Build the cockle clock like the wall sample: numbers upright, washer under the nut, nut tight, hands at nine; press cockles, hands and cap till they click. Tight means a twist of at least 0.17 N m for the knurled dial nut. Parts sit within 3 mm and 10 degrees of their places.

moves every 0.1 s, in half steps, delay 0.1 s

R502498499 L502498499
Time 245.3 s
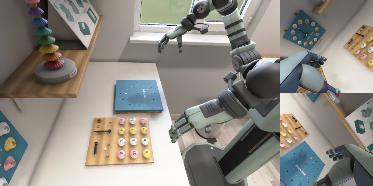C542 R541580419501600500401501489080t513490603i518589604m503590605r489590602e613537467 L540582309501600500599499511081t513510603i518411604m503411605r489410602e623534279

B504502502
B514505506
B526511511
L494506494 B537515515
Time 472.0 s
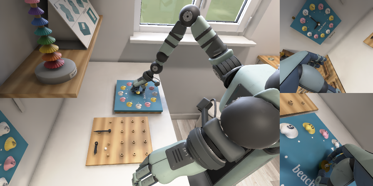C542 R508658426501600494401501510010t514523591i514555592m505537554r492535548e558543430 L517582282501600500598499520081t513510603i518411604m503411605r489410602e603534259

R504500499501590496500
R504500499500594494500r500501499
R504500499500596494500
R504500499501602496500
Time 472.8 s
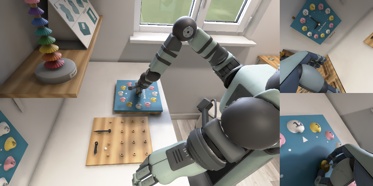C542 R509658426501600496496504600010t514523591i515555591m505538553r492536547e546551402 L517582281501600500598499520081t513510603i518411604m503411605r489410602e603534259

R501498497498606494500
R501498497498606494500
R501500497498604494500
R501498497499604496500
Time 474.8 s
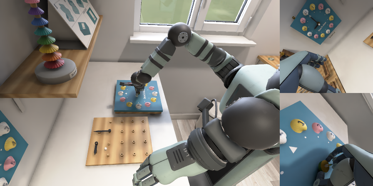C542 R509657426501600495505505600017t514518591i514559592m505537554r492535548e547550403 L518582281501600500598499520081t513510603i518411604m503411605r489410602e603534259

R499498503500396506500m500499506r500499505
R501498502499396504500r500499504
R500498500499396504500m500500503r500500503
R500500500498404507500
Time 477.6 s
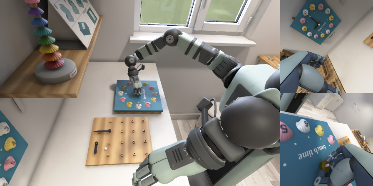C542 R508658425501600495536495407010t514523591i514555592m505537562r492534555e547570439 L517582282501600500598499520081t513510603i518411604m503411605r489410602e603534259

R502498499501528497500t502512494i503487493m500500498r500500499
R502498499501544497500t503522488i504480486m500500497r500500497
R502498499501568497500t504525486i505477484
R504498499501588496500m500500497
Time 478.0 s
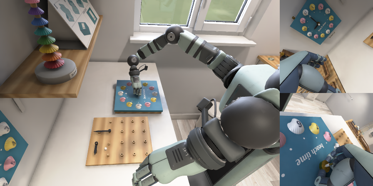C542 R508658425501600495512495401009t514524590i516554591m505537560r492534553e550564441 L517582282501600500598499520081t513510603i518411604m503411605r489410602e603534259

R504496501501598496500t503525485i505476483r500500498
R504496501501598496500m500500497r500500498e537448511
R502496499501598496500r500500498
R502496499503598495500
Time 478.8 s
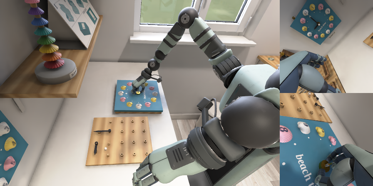C542 R508658426501600495403500474008t515524591i515554591m505537555r492534549e560545437 L517582282501600500598499520081t513510603i518411604m503411605r489410602e603534259

R502498499500592494500
R502498499500590494500
R501498497501580496500r500501499
R501498497501572496500
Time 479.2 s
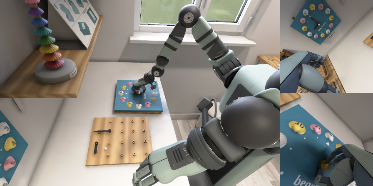C542 R509658426500600495411502545009t515524592i515554591m505538553r492535548e554542418 L517582281501600500598499520081t513510603i518411604m503411605r489410602e603534259

R501498497499568496500
R502498499499564496500
R502498499499550496500
R502498499499534496500
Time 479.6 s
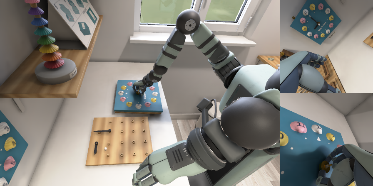C542 R509658426500600495435504576010t512524592i515554591m505538553r492536547e551544406 L517582281501600500598499520081t513510603i518411604m503411605r489410602e603534259

R503498501500500500500
hold
hold
hold
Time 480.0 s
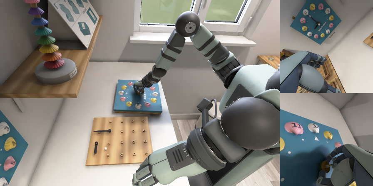C542 R509658426500600496437503578009t512524592i515554592m505538553r492536547e551544406 L517582282501600500598499520081t513510603i518411604m503411605r489410602e603534259

hold
hold
Rt505520489i503481490
Rt501506498i500494498
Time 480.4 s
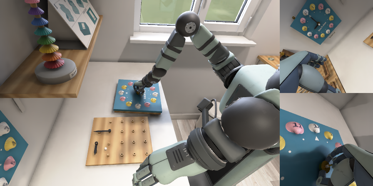C542 R509658426500600496437503578009t512524592i515554592m505538553r492536547e551544406 L517582281501600500598499520081t513510603i518411604m503411605r489410602e603534259

Rt500499500i500500501
Ri500501500
Rt500499499
Ri500501499
Rt500497499i500504499
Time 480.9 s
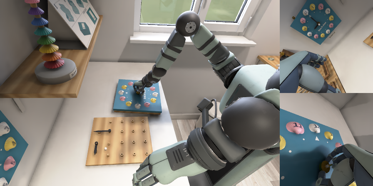C542 R509658426500600496438504578012t511522592i515556592m505538553r492536547e551544406 L517582282501600500598499520081t513510603i518411604m503411605r489410602e603534259

Rt501495500i499505500m500499503r500499503
Rt502496499m500500505r500499504
Rt502499499i499501500m500500505r500498505
Rm500500505r500499505
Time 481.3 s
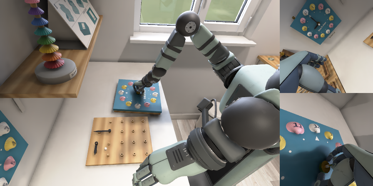C542 R509658426500600496438504578019t513517591i514560592m505537557r492534551e551544406 L517582282501600500598499520081t513510603i518411604m503411605r489410602e603534259

Rt501502500m500500504
Rm500499504r500500503
R502498499
R502496499m500500501
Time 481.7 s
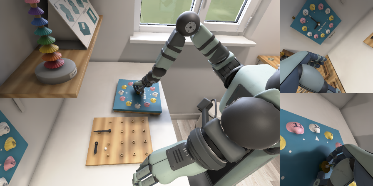C542 R509658426500600496438504578016t514519591i514560591m505536562r492534555e551544406 L517582282501600500598499520081t513510603i518411604m503411605r489410602e603534259

R502492499
R503484501
R503472501
R503468501
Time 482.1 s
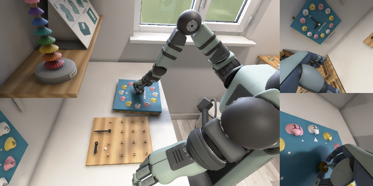C542 R509654426501600495438504578016t514519591i514560591m505537562r492534556e553542406 L517582282501600500598499520081t513510603i518411604m503411605r489410602e603534259

R503478501
R503490501
hold
hold
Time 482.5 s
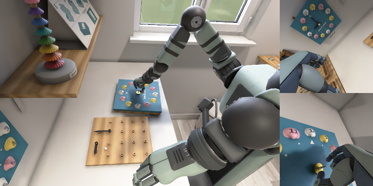C542 R509651426500600495438504578016t514519591i514560591m505537562r492534556e555539406 L517582281501600500598499520081t513510603i518411604m503411605r489410602e603534259

R502500499
hold
R501488497t500502500i500499500
R498468492t500502499i500497499r500500499
R485464471500498500500t500501500i500499500r499500500
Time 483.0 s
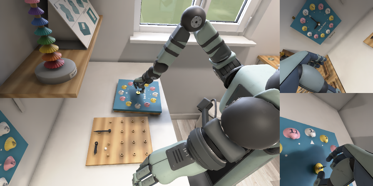C542 R508650426501600495438504578015t514520591i514559591m505537562r492534556e556538406 L517582282501600500598499520081t513510603i518411604m503411605r489410602e603534259

R470472442500492500500i500499500
R456484419501484502500t500503499i500497499m500500499r500500499
R450494407501474502500t500499500i500500501m499500500r501500500
R449498405502468499500t500502500i500498500m500500499
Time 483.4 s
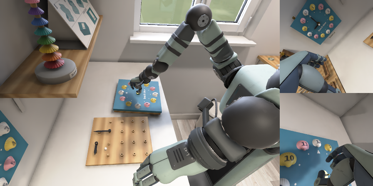C542 R501645412500600496431503573012t514522590i514557591m505537562r491534555e556538397 L517582281501600500598499520081t513510603i518411604m503411605r489410602e603534259

R449498405500466500500t500500501i500500501m500500501r500500501
R449498405501466502500t500502500i500498499m501500500r499500500
R448498407501468502500t500499500i500501500m500500501
R449498405501468502500t500499500i500501500
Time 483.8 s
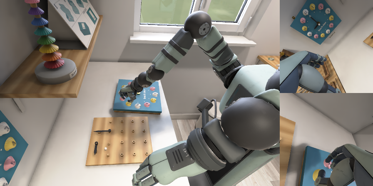C542 R489645392501600497416502554011t514523590i514556591m506537562r491534555e554542388 L517582281501600500598499520081t513510603i518411604m503411605r489410602e603534259

R449498403501466502500
R447498405501466502500
R447498405498466501500r501500500
R450498407498468501500
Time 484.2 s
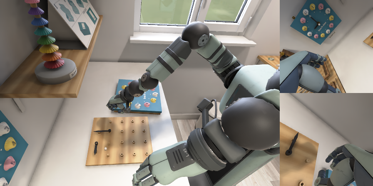C542 R478645372501600498405502531012t514522590i514557591m505537562r491534555e551549381 L517582281501600500598499520081t513510603i518411604m503411605r489410602e603534259

R450498407501468502500
R448502407501466502500
R448508407501466502500
R460522426499466503500
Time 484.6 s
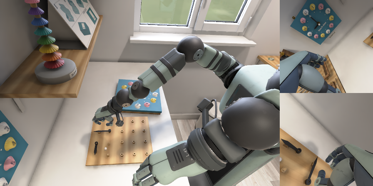C542 R466645352501600499400502507013t514522591i514557591m505537562r492534555e548562374 L517582281501600500598499520081t513510603i518411604m503411605r489410602e603534259

R478538455499468503500
R491540484499468503500
R497528499501468502500
R501514504501476502500
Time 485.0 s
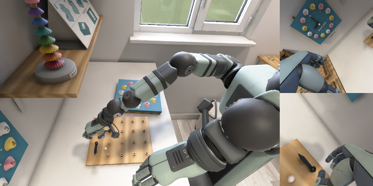C542 R461653343501600499402501480013t514522591i514557591m505537562r492534555e544571374 L517582281501600500598499520081t513510603i518411604m503411605r489410602e603534259

hold
R503500501498496501500
hold
hold
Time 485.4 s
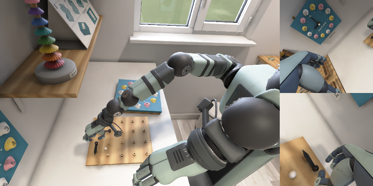C542 R461654343500600499403500475013t514522591i514557591m505537562r492534555e543571376 L517582281501600500598499520081t513510603i518411604m503411605r489410602e603534259

hold
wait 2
R504498505
hold
hold
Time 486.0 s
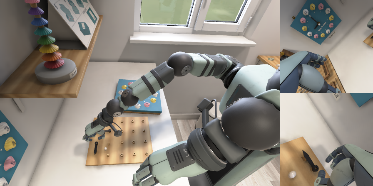C542 R461654343500600499403500475013t514522591i514557591m505537562r492534555e543570376 L517582281501600500598499520081t513510603i518411604m503411605r489410602e603534259

R503500501
R502512499502500499500
R503524497
R504528499
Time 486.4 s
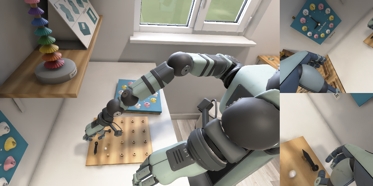C542 R461656343501600500403501475013t514522591i514557591m505537562r492534555e543573375 L517582281501600500598499520081t513510603i518411604m503411605r489410602e603534259

R503524501
R503516503
R503510501
hold
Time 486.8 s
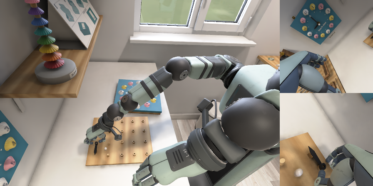C542 R462661343501600500403501475013t514522591i514557591m505537562r492534555e543576375 L517582281501600500598499520081t513510603i518411604m503411605r489410602e603534259

hold
R501498504
hold
hold
hold
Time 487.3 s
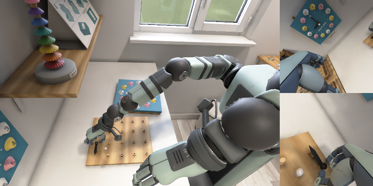C542 R461661343501600500403501475012t514522591i514557591m505537562r492534555e543576375 L517582281501600500598499520081t513510603i518411604m503411605r489410602e603534259

Rt500503500i500497500
Rt500505500i500495500
hold
Ri501495500
Ri501495500
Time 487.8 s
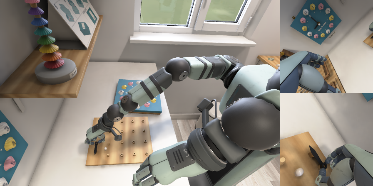C542 R461661343501600500403501475006t514526591i515552592m505537562r492534555e543576375 L517582281501600500598499520081t513510603i518411604m503411605r489410602e603534259

Rt501501500i501495500
Rt501499500i500499500
Rt500500499i500499499m500500499
Rt500503497i500496497m500500497r500500498
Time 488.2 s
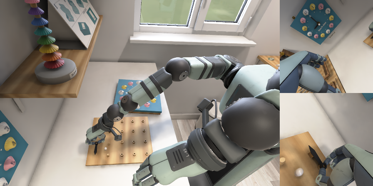C542 R461661343501600500403501475005t515526591i515550592m505537562r492534555e543576375 L517582281501600500598499520081t513510603i518411604m503411605r489410602e603534259

Rt500505497i501495497
Rm500500497r500500497
R503496501t501506498i501494498m500500497
R503492501t501506499r500500498
